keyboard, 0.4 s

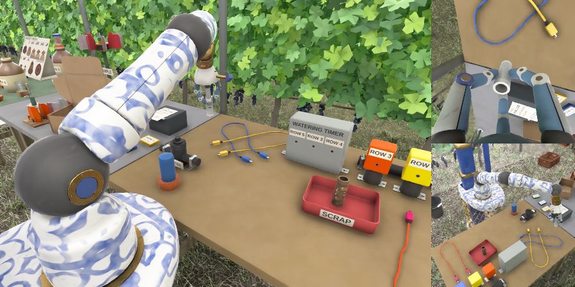R -31 332 937, 6 97 23, -83 18 -53, 20, tips 0 -18 146, 17 10 146, -15 9 146. Base. Camera 462, -1 48 88, 100 2 0

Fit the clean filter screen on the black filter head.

> a19 r47 s43 k1 q6 l1 x15
